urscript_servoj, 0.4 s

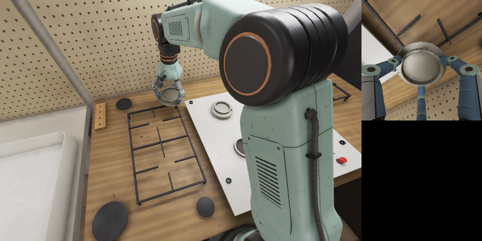R joints -10 20 77 -2 70 -14, 531 87 921, 1 1 -100, 91 40 1, 85, tips 0 -53 146, 44 24 146, -43 24 146. Torso joints 109. Base. Head -17 53. Camera 65 188 1350, 58 -18 -79, -30 -96 0
servoj([-0.1684, 0.3445, 1.3499, -0.0328, 1.2284, -0.2400])
rq_move(102)
set_thumb([0.000, -0.053, 0.146])
set_index([0.044, 0.024, 0.146])
set_middle([-0.043, 0.024, 0.146])
set_torso([0.109])
set_base([0.000, 0.000, 0.0000])
set_head([-0.3002, 0.9182])

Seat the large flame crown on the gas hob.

servoj([-0.0654, 0.1250, 1.6674, -0.0108, 1.1330, -0.8143])
rq_move(128)
set_thumb([0.000, -0.032, 0.144])
set_index([0.014, 0.009, 0.138])
set_middle([-0.013, 0.009, 0.138])
